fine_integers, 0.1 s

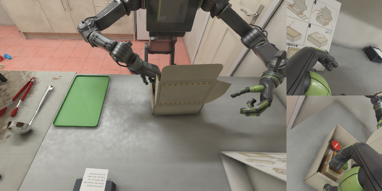R 463 -112 98, 0 12 -99, -5 99 12, 35, tips 15 21 124, 24 72 126, 6 72 125, -10 40 66, -22 39 59. L 632 219 159, 7 -88 -46, -100 -7 -1, 57, tips 15 -11 124, 24 -83 125, 7 -83 125, -10 -40 66, -21 -39 59. Base. Camera 952 -154 588, -63 0 -77, -1 100 1
46349,-11193,9843,-860,31337,1822,3544,1488,2139,12418,2351,7157,12570,607,7210,12530,-973,4004,6586,-2155,3879,5936,63217,21941,15933,16129,-15158,9923,5716,1467,-1063,12423,2392,-8258,12521,662,-8300,12505,-991,-3997,6579,-2137,-3881,5949,0,0,0

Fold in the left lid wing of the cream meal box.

46752,-11106,8015,-924,31351,1815,2587,1487,2529,12418,2352,6575,12568,608,6725,12529,-979,4058,6533,-2121,3924,5887,63235,21943,15917,16129,-15149,9917,5717,1542,-1105,12361,2345,-8196,12513,666,-8311,12506,-993,-4001,6594,-2095,-3912,5957,-5,-2,1
